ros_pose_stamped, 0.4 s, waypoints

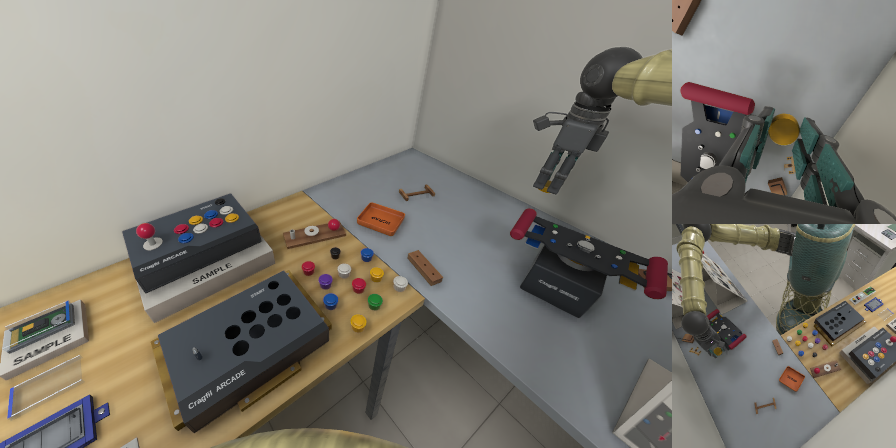R 871 -245 198, 1 0 -100, 92 -38 1, 36. Base. Camera 130 28 576, 71 26 -65, 34 -94 0
pose: {position: {x: 0.8705, y: -0.2453, z: 0.1982}, orientation: {x: 0.832, y: 0.555, z: 0.007, w: 0.002}}
gripper: {position: 0.0361}
base: {forward: 0.0000, left: 0.0000, turn_left: 0.000}

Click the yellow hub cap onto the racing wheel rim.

pose: {position: {x: 0.7612, y: -0.2946, z: 0.2020}, orientation: {x: 0.830, y: 0.558, z: 0.002, w: 0.001}}
gripper: {position: 0.0279}
